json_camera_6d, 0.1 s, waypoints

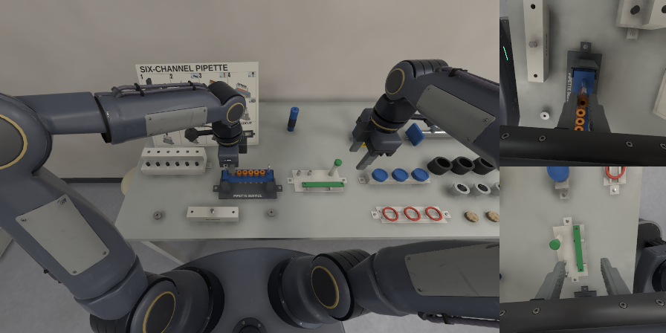R 294 -27 539, 0 56 83, 1 83 -56, 50. L -52 -1 589, 0 57 82, -1 -82 57, 15. Base. Head -6 55. Camera 1406, 0 -57 -82
{"right": {"position": [0.294, -0.027, 0.539], "rotation": [1.000, -0.006, 0.008, 0.009, 0.826, -0.563], "gripper": 0.050}, "left": {"position": [-0.052, -0.001, 0.589], "rotation": [-1.000, 0.007, -0.007, -0.010, -0.821, 0.571], "gripper": 0.015}, "base": [0.000, 0.000, 0.000], "head": [-0.098, 0.966]}

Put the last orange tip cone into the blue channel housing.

{"right": {"position": [0.293, -0.027, 0.539], "rotation": [1.000, -0.006, 0.007, 0.009, 0.826, -0.563], "gripper": 0.050}, "left": {"position": [-0.052, 0.007, 0.601], "rotation": [-1.000, 0.009, -0.004, -0.010, -0.823, 0.569], "gripper": 0.011}, "base": [0.000, 0.000, 0.000], "head": [-0.097, 0.966]}
